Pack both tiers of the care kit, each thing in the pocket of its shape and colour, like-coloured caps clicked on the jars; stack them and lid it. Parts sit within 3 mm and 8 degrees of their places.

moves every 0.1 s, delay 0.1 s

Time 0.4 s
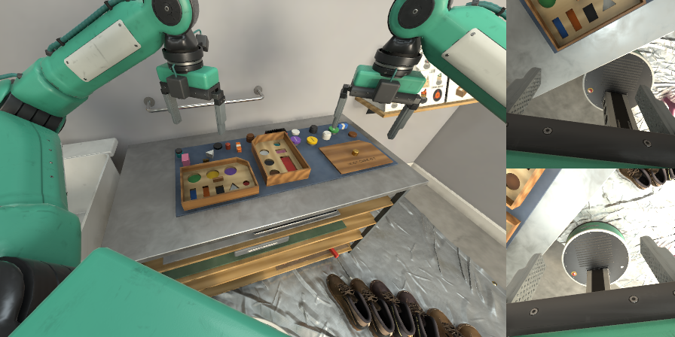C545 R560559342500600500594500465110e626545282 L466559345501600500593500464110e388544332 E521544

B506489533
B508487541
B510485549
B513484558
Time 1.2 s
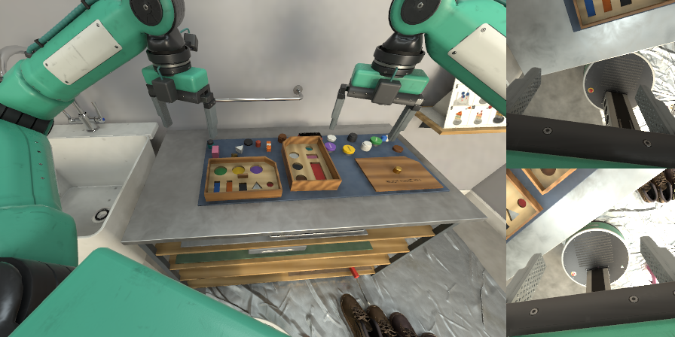C545 R558557336502600501594499465110e628545279 L464558339502600502593499464110e385545328 E521544

B546468627
B546469619
B546453590
B537452566
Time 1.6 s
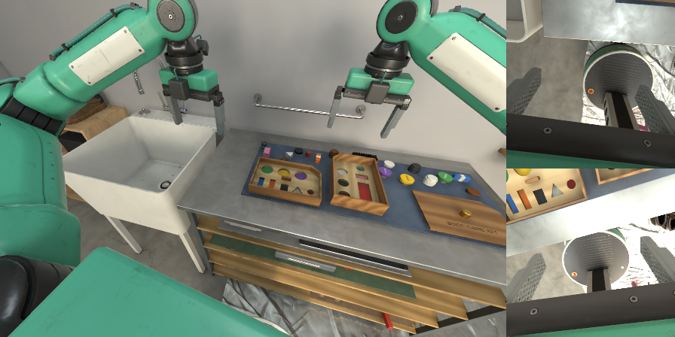C543 R557561349500600499594499465110e619548293 L464561352501600500593499464110e383549338 E521544

B533458566
B525464584
B513474585
B507476590
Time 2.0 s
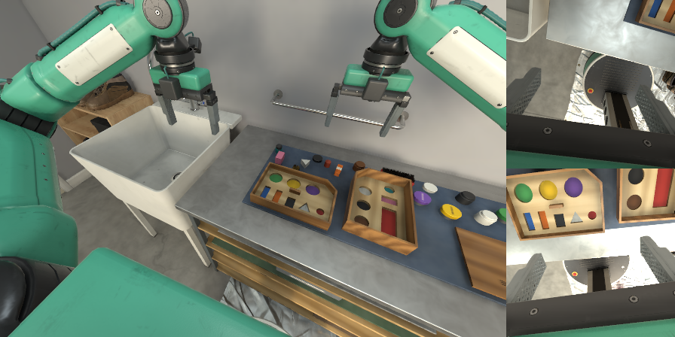C546 R554562340500600497594499465110e618545277 L461562343500600498593499464110e377546320 E521544

R499488474 L499489475 B502477588
B498472589
B497474576
B503483551
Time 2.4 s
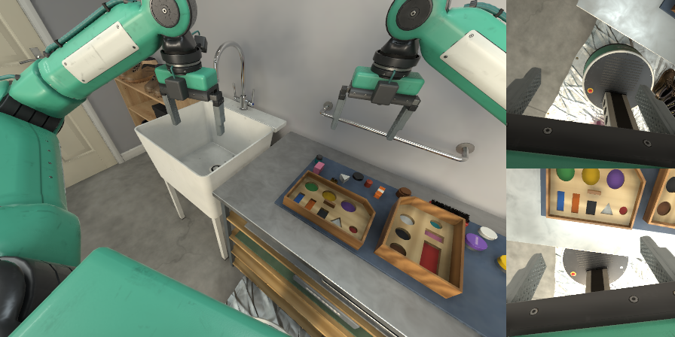C543 R560558345500600502594501465110e624547290 L466557347500600503593501463110e386547340 E521544

B512486547
B518495533
B518503515
B512503510
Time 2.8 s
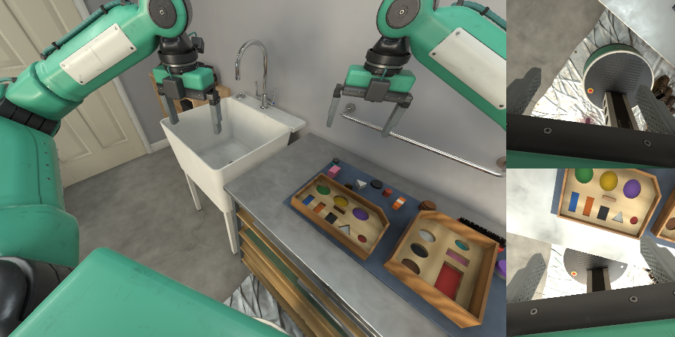C543 R555558346500600501594501465110e616545292 L462558349500600502593501464110e378547337 E521544

B512507509
hold
hold
hold
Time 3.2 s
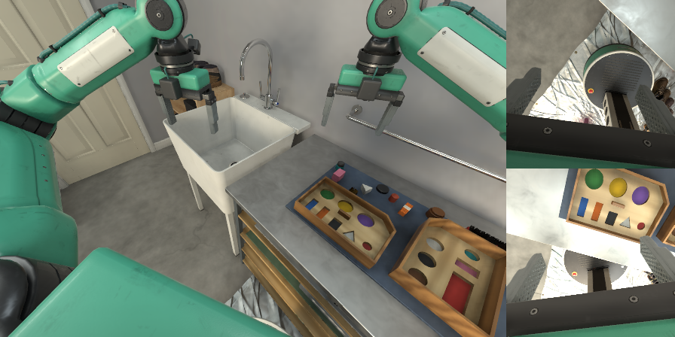C544 R554559346501600500594499465110e616545291 L461559349501600500593499464110e378547334 E521544

hold
hold
hold
hold
